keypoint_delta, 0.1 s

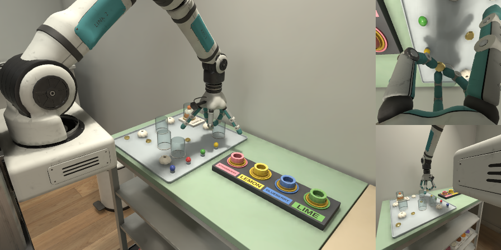R 94 499 968, 0 100 1, 20 -1 98, 17, tips 0 -17 132, 106 -34 135, 10 15 132, -9 11 132, -106 -34 135. Base. Camera 581, 0 45 89, 100 0 0

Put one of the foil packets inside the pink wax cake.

R526500454502500502497500493t500501500i500500499m500499500r500500500l500500500 B500500500
